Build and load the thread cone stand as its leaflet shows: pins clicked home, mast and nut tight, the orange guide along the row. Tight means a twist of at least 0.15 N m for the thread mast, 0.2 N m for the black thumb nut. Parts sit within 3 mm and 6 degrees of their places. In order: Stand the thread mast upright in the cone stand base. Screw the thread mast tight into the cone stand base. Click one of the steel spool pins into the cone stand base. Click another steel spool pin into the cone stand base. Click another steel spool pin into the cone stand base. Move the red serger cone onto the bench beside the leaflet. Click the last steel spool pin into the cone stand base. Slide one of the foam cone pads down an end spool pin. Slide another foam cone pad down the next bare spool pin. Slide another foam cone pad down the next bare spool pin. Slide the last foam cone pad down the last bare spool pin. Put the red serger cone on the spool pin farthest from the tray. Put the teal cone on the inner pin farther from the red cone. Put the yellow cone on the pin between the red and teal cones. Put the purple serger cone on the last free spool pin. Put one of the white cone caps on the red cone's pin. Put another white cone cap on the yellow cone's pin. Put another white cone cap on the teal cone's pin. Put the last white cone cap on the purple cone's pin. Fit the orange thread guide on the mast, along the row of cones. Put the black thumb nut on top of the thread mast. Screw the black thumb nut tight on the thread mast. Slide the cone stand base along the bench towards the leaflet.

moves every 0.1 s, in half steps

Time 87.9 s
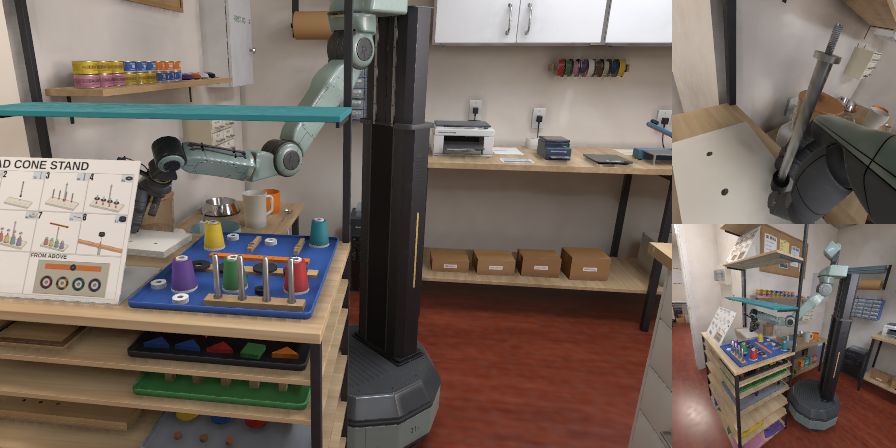C518 R360605582466593486462500593031t519531648i530581650m508581650r487549579e458565618

R498502506498432500500
R498500506500428502500
R496500506500428502500m500501500
R496500504498430502500
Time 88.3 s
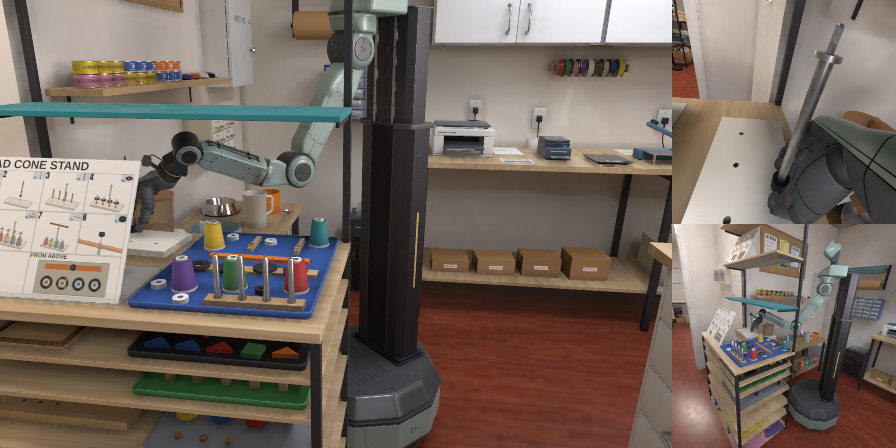C518 R360605583478593470420500559031t519531648i530581650m508581650r487549579e466577632

R496500504498434502500
R494500504498436502500
R494498502498436500500
R494500502498438500500
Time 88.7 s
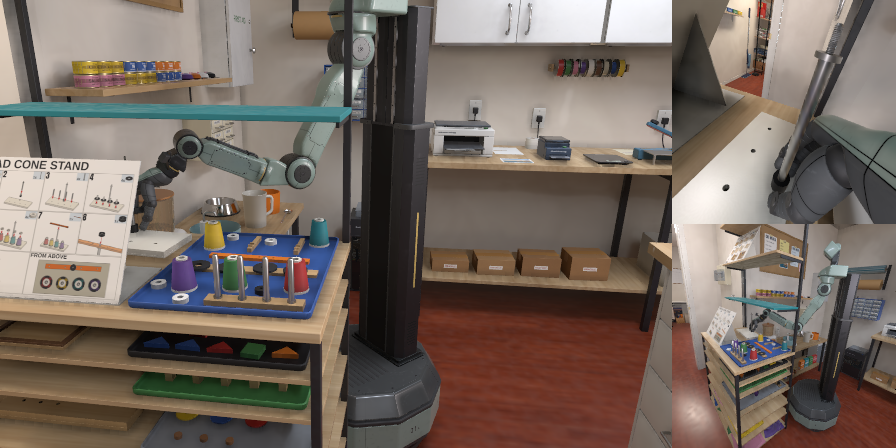C518 R360605583493593464402500520031t519531648i530581650m508581649r487549579e467580641

R492500503498438500500
R494500500498438500500
R494500500498436500500
R494500498500436500500i500498500
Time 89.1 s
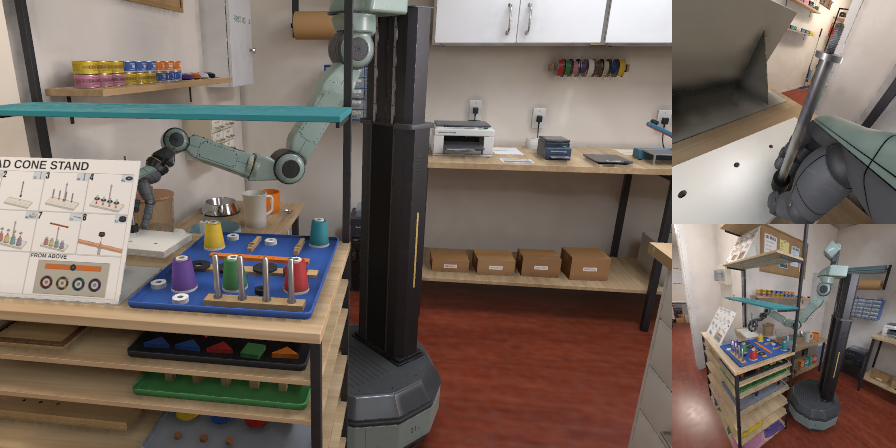C518 R360605584512593465406500466031t519531648i530581650m508581649r487549579e459577645

R494500498500434498500t501503501i500494500m500496501
R494500498498432498500t501507501i500494500m500493501
R494500498498436498500t501504500i500494499m500496500
R496500498500444498500t500506500i500498500m500495500
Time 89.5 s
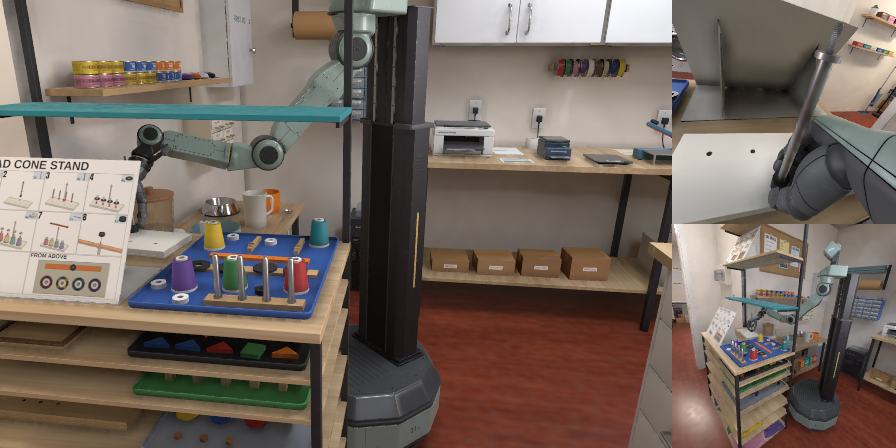C518 R359605584528593475434500425020t520537649i531576650m508575650r487549579e444566646

R498500496500454498500t500503499i500496499m500499500
R502500500500488500500t501509497i499493498m500497499r500500498
R504500502500528500500t501516495i499490497m500494497r500500496
R506500504500550500500t501515496i499492498
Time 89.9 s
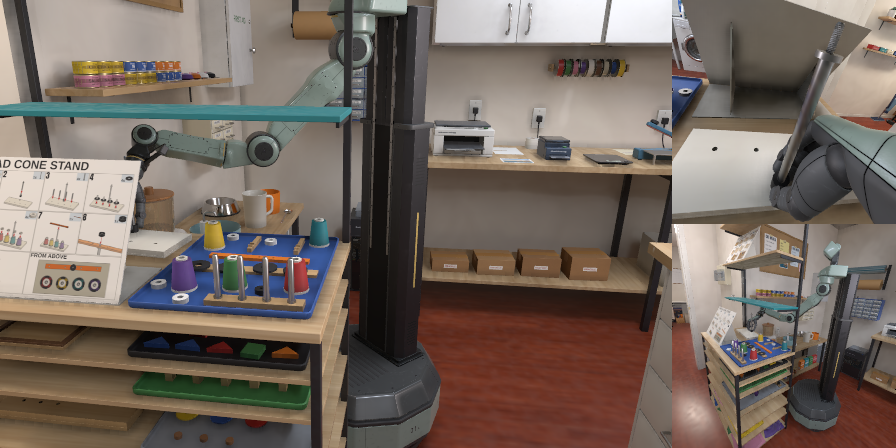C518 R359605583527593475433500426017t519539648i531574650m508574649r487549576e441563645

R506500504500562500500t502515495i498491497m499493497r500500497
R506500502500566498500t503515495m499492497r500500497
R506500502500566498500r500500497
R506500502500566500500r500501497
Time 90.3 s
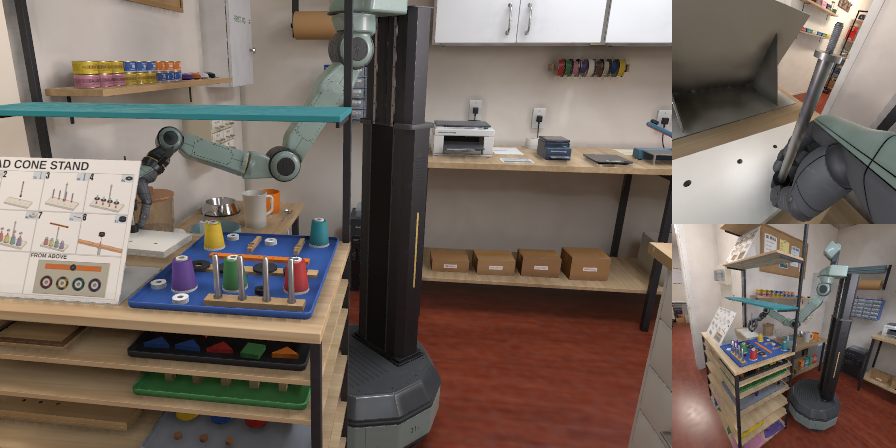C518 R360605583515593466408500461016t518539648i531575650m508574649r487549573e456575646

R508500501500566500500r500501497
R508500499500564500500
R506498500500564500500i499490497r500501497
R506498500500564500500
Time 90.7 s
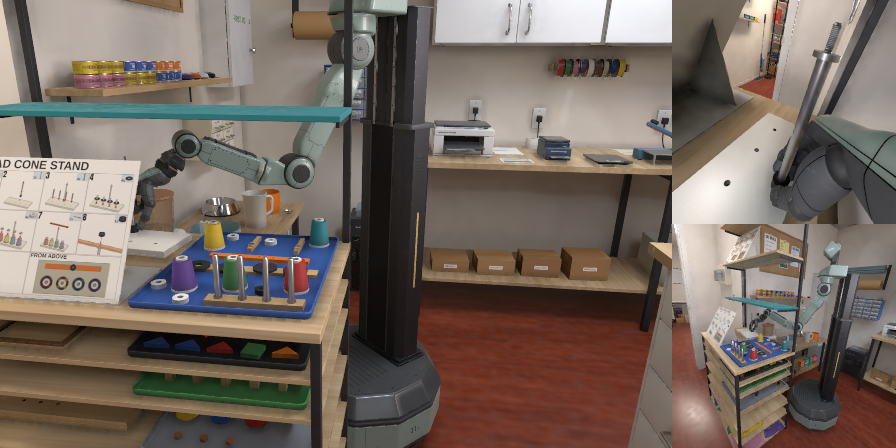C518 R360605583494593463401500516016t519539648i531575650m508574649r487550569e466580642

R506498498500564500500
R506498498500564498500t504515496r499501499
R504498496500564498500
R504500496500568498500
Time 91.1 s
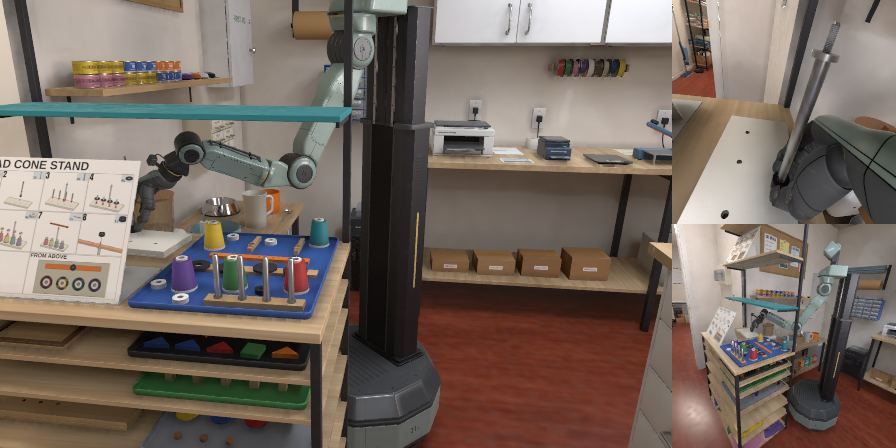C518 R360605583479592468417500556016t519539648i531574650m508574649r486551568e468579635

R504500494500572498500
R504500494502572498500
R503500492502570498500t502512497i498494498m500494498
R502500494500564500500t501504499i499498499m500498499
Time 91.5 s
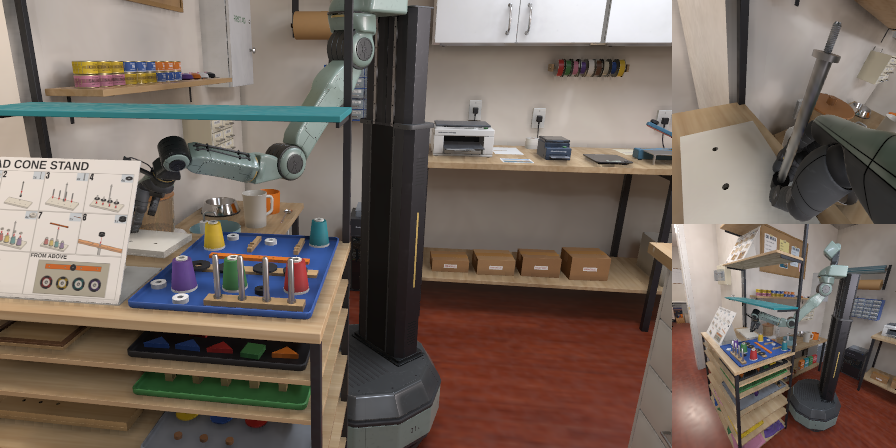C518 R360605583465593486464500593017t519538648i531574650m508574649r486551568e460569621

R502500494500556500500t500499500i500501500m500501500
R500500496500538498500
R500498500500498498500t500499500m500501500
R500498504500464498500i500501500m500501500
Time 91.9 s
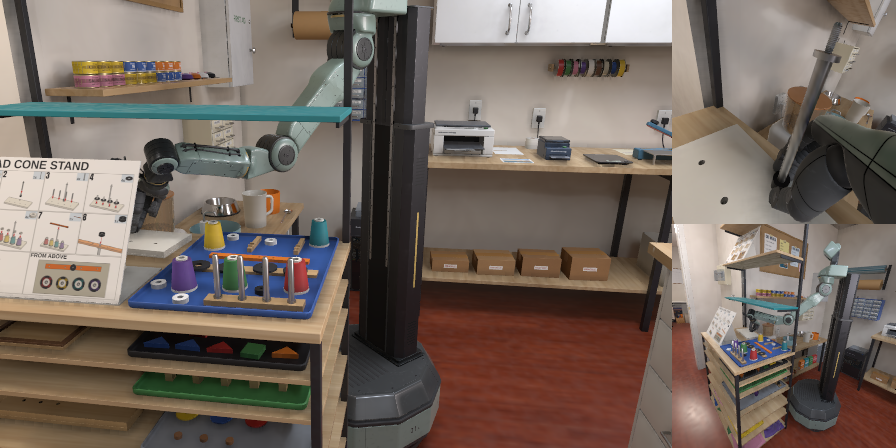C518 R360605582463593493481500598020t519537649i531576650m508575649r486551568e455561615

R500500506500446500500t500497500i500503500m500503500
R498500506498434500500t500495500i500506500m500507501r500499503
R496500504498430500500i500505500m500507501r501498507
R496500506500428502500i500502500r501497508
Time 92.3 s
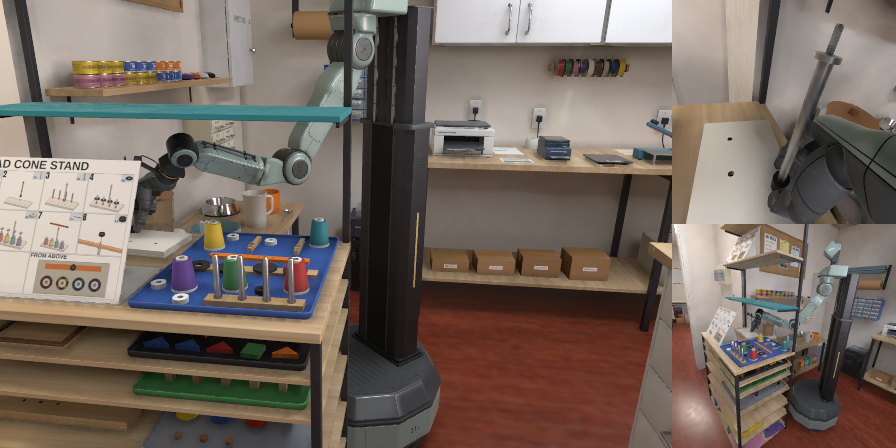C518 R360605583471593477438501579030t519532649i531581650m508581649r486550571e464574627

R496500506500428502500r500498507
R496500504498432502500i499500500r500499505
R496500502498436502500r500500503
R494500502498436500500m500499500
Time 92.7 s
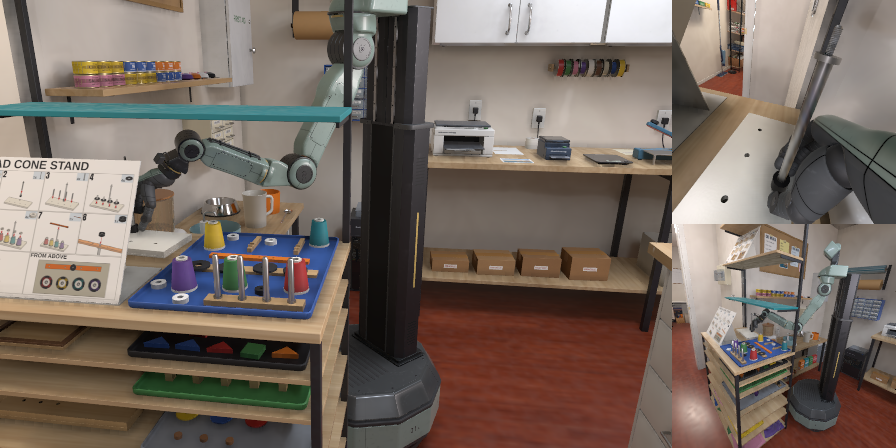C518 R360605583489593465405500531032t519532649i530581650m508583650r487548579e468580638

R494500502498436500500
R494500502498438500500m500499500r500500501
R494500502498438500500m500499500
R494500500498436500500
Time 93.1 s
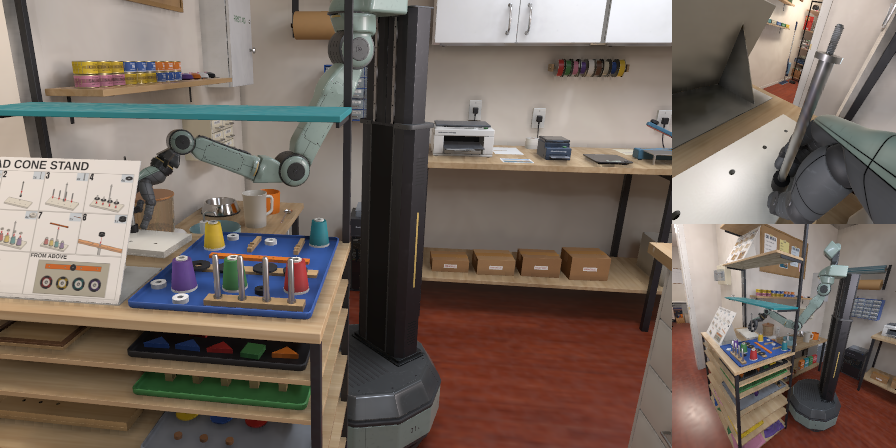C518 R360605583506593463402500483031t519532649i530581650m508581649r487548580e463579644

R494500500500436500500
R494500498500434500500t501503500i500496500m500498500
R494500498498432498500t501505500i500494500m500496500
R494500498498436498500m500496500
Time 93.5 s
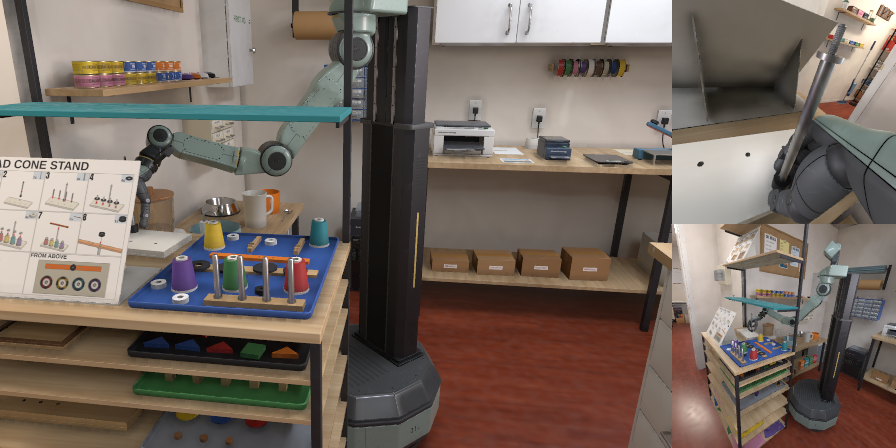C518 R360605584523593471423500437023t520535649i530577650m508577649r487548580e450571646

R494500498500442498500t500504500i500494500m500496501
R496500496500446498500t500503500i500499500m500496501
Rt500504500m500502500
R504500502500516500500t500503499i500495499m500500499
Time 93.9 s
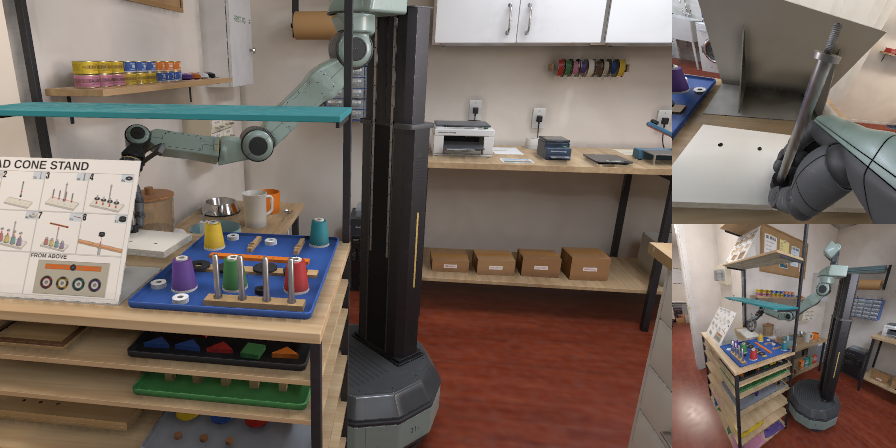C518 R359605583531593479443500418020t520537649i531576651m508575649r487548580e437559645

R506500504500544500500t500509497i499492498m500497499r500501497
R506500504498558500500t501515495i499489497m500492498r500500496
R506500502500566500500t503515495i498488496m500491497
R506500502500568500500r500500497
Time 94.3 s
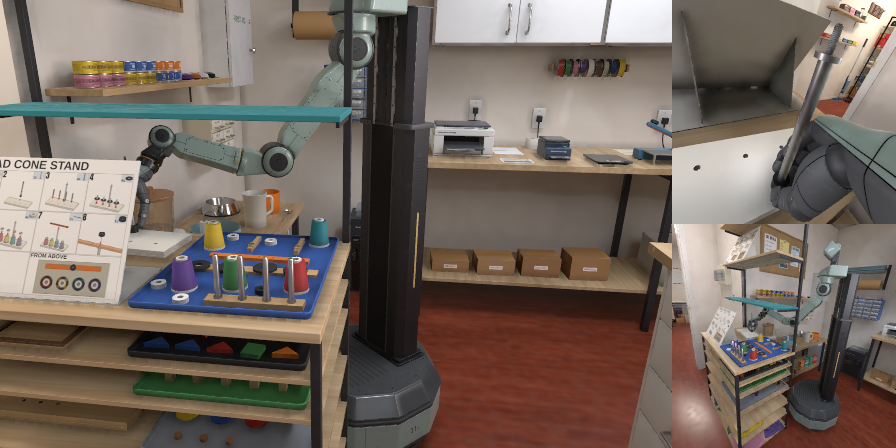C518 R359605584518593468413500451017t518539648i531574650m508575649r487548576e451572646

R506500502500566500500r500500497
R508500499500566500500t504515496i498490497r500500497
R508500499500566500500r500501497
R506500500500564500500r500501497
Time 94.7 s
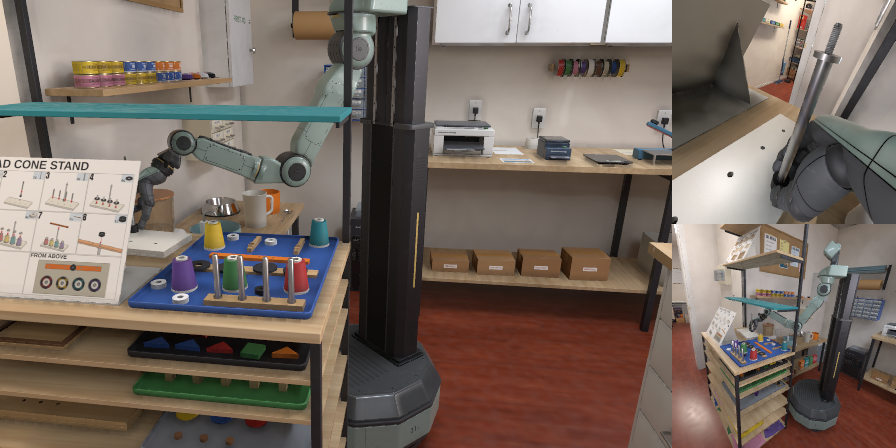C518 R360605584500593463400500499017t519539648i531574650m509575649r487549572e464579644

R506500498500562500500
R506500498500562500500t504515496m499492497r500501497
R506498498500564500500
R506500496500566500500
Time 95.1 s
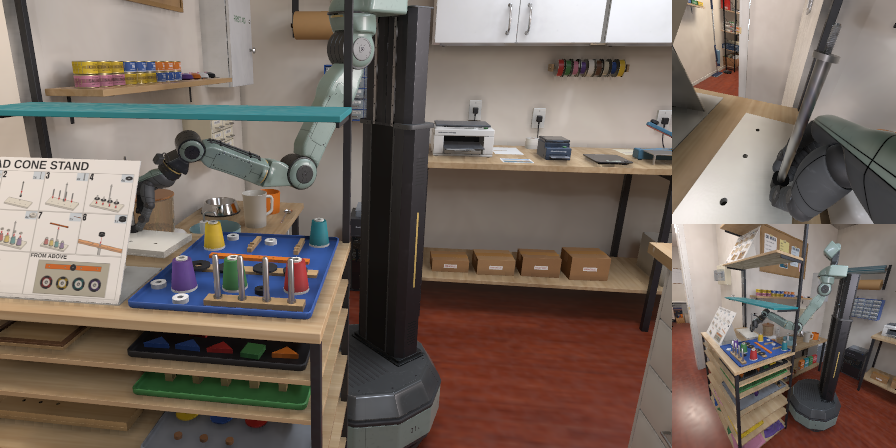C518 R360605583483593467411500545017t519539648i531574650m508574649r486550569e468580638

R506500496500570500500r500501498
R504500494500572498500
R504500494500572498500
R503500492500572500500r500501500
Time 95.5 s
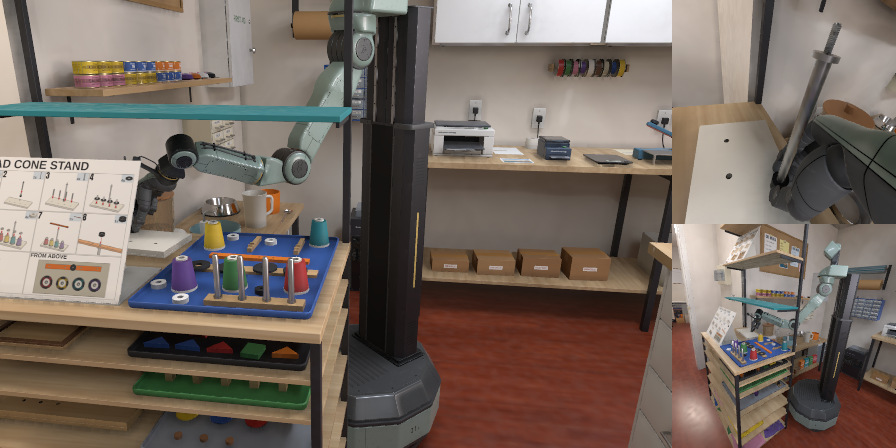C518 R360605583468593480447500585017t520538648i531574650m508574649r486551567e464573626

R501500492500568500500t502507498i499495499m500497499
R500500494500560500500t500499500i500501500m500499500r500499500
R500500494500552500500m500501500r500499500
R500500496498534500500
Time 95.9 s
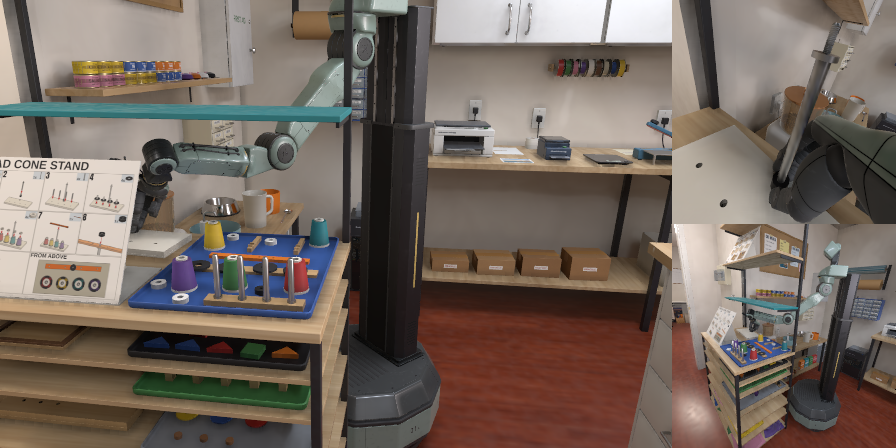C518 R360605582462593495487500599020t519537648i531576651m508575649r486551567e454560614

Rt501500500i500501500m500501500
R500500500500502498500t501499500i500502500m500502500
Rt501494500i500506500m500506500r500500501
Rt501493500m500508501r500498506
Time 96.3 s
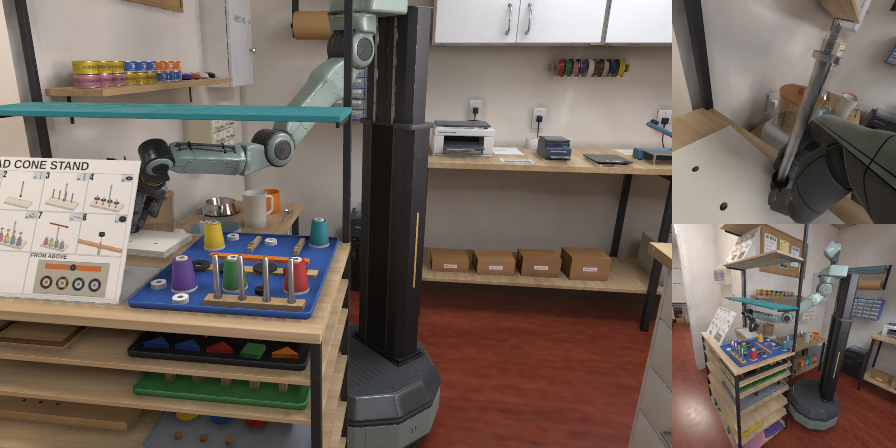C518 R360605582463593496490500599027t520533649i531580651m508579649r486551568e453557612

Rt500496500m500505501r500499508
R500500500500496500500i499500499m500504501r500499507
R500500502500476500500r500499506
R498500504500456500500r500499504
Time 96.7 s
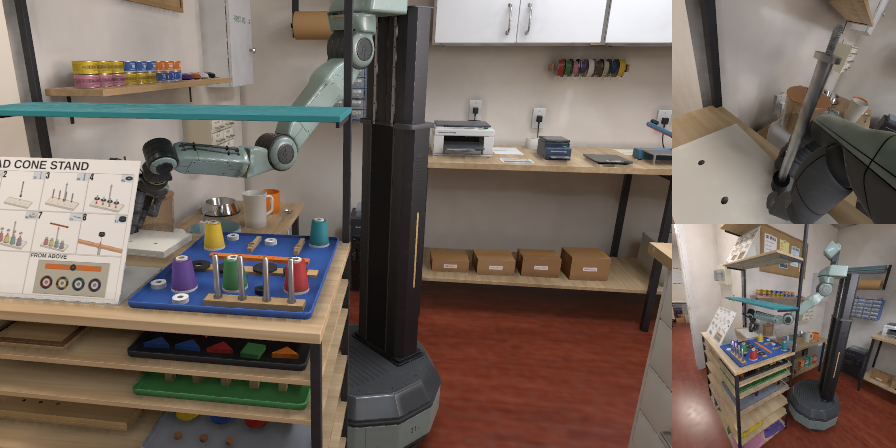C518 R360605582464593492477500597032t520530649i530581650m508582649r487548578e455560614

R498500506498446500500
R499502508498438502500r500500501
R498502506500430502500m500501501r500500501
R498500506500428502500m500501501
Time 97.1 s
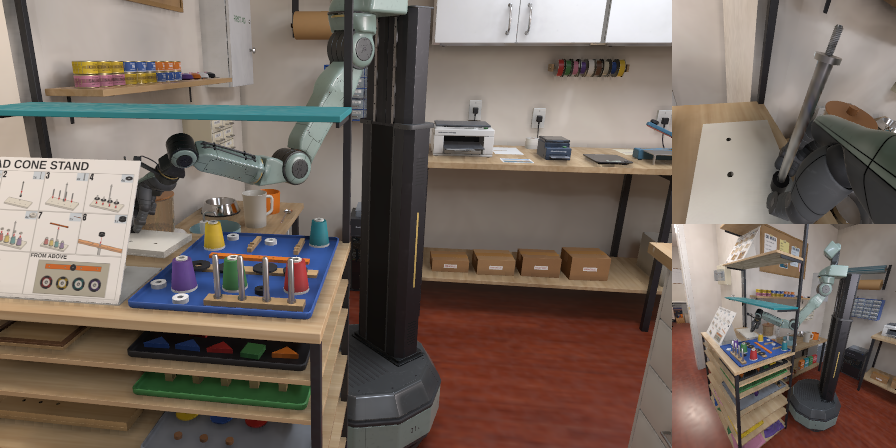C518 R360605583471593477439500579032t520531649i530581650m508583650r487548579e464573626

R496500506498428502500
R494500504498432502500
R494500504498434502500
R494500502498436500500
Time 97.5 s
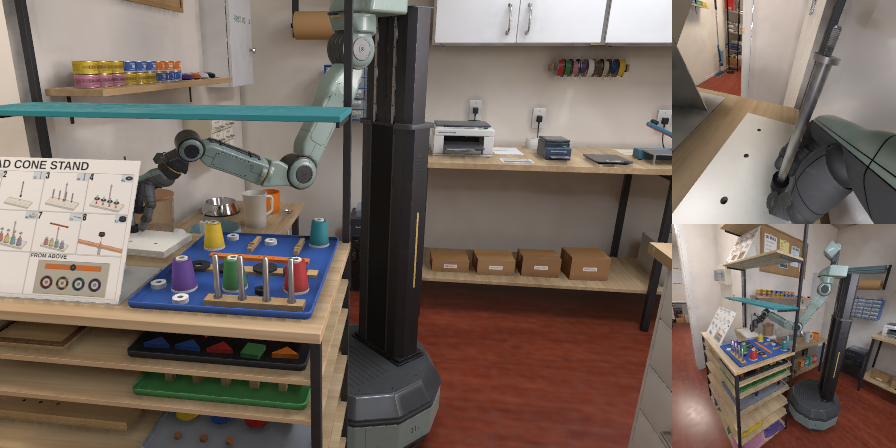C518 R360605583488593465405500532033t520531649i530581650m508583650r487548580e468580638

R494502502500436500500m500499500
R494500502498436500500
R494500500498438500500
R494502500498438500500
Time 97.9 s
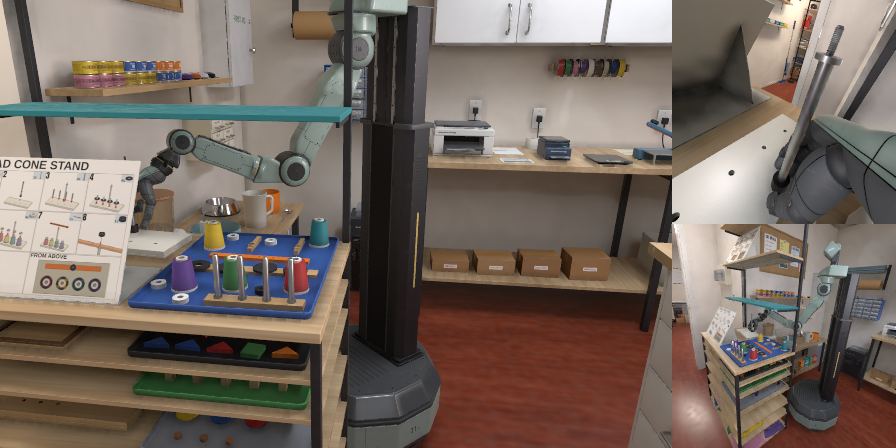C518 R360605583506593464401500484032t520531649i530581650m508581650r487548580e463579644

R494502500498436500500
R494500498498434500500t500502500i500498500m500498500
R494500498500432498500t500506500i500495500m500496500
R494500498500434498500t500509500i500495500m500496500
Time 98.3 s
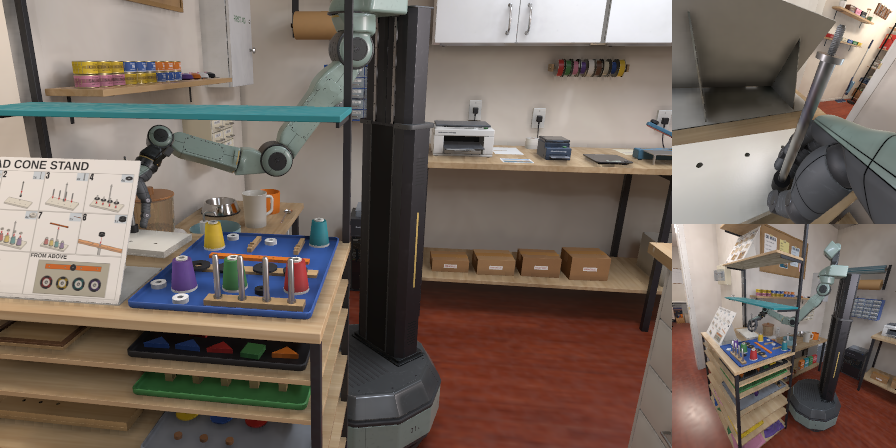C518 R360605584523593471422500438025t520534649i530578650m508578649r487548580e450571646

R494500498498440500500t500504500i500496500m500496500
R496500496498446500500t500503500i500496500m500501501
R498500498500470500500i500499500m500501501
R502500502500512500500t500509498i500496499m500499500r500500498
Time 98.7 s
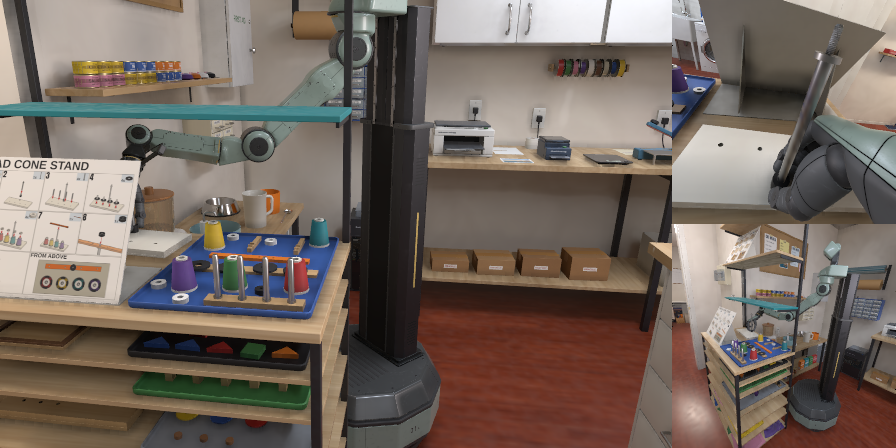C518 R359605583530593479443500418021t520537649i531576650m508576650r487548580e437560645

R504500504500542500500t501516495i499494498m500494498r500500496
R506500504500556500500t501517494i499493497m500493497
R504500502500564500500t503517495i498490497m500492497r500500496
R504500500500566500500m499491497r500500497
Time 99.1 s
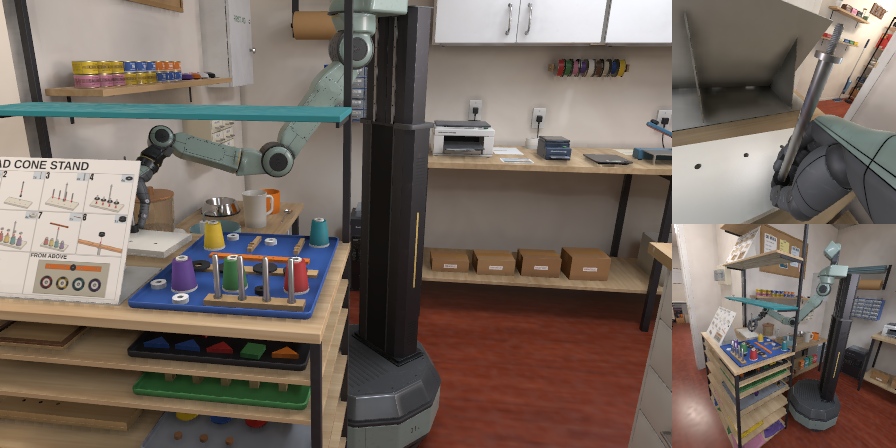C518 R360605584519593468413500450017t519539648i531575650m508575649r487548574e451572646

R506500500500566500500r500500497
R506500500500566500500r500501497
R506500500500564500500
R506500500500562500500i499491497m500493497r500501497
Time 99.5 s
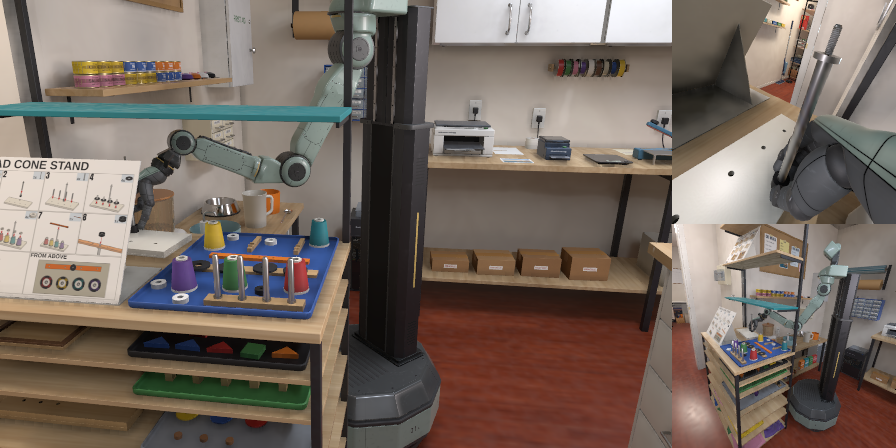C518 R360605583501593463400500498017t519539648i530575650m507575649r487549571e464579644

R506500500500562500500
R504500498500564500500r500501497
R504500498500564500500
R504500496500564500500
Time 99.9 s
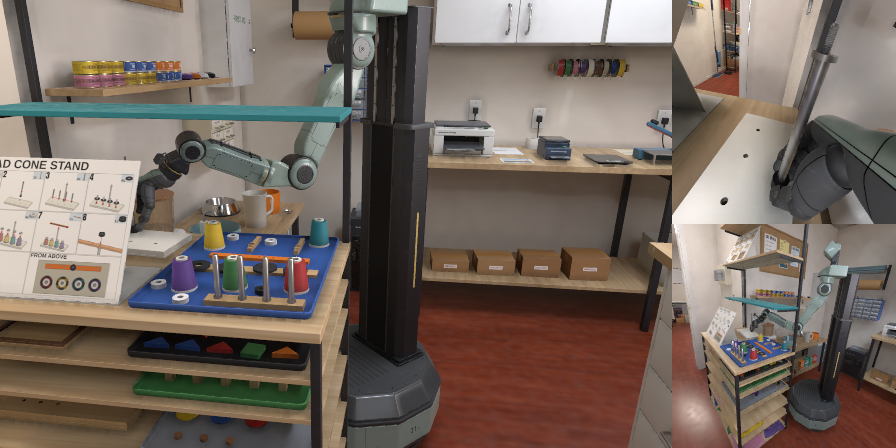C518 R360605583483592466411500545017t519539648i531575650m508575649r486550568e468580638

R504500496500566498500r500501499
R504500496500568498500
R502500494502572498500
R502500494502572498500
